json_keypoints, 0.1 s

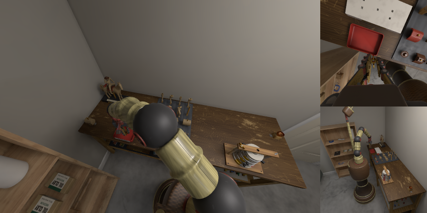R 336 556 981, 0 0 -100, 39 -92 0, 16. Base. Head 16 52. Camera 48 221 1765, 59 16 -79, 27 -96 1
{"arm": {"points": [335.9, 556.1, 1101.3, 328.9, 572.9, 981.4, 342.6, 540.0, 981.3]}, "base": [0.0, 0.0, 0.000], "head": [0.272, 0.909]}

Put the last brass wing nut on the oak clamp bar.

{"arm": {"points": [335.5, 555.9, 1101.6, 329.8, 569.6, 981.7, 340.9, 543.1, 981.6]}, "base": [-3.1, -60.5, 0.000]}
